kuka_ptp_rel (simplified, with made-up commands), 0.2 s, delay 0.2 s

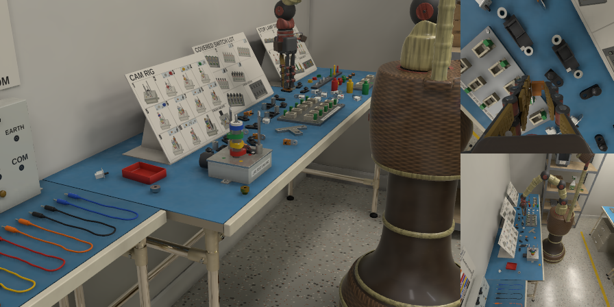R joints 11 19 37 91 3 36 -67, 555 -96 109, -5 4 -100, 80 -60 -7, 24. Torso joints 281. Base. Camera -128 1917 615, 39 -85 -35, -91 -41 -2

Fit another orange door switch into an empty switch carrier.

PTP_REL {A1 0.06, A2 -0.03, A3 0.01, A4 0.03, A5 0.04, A6 -0.01, A7 -0.09}
GRIP(14.5)
SET_base({forward 0.1, left -0.7, turn_left 0.00})
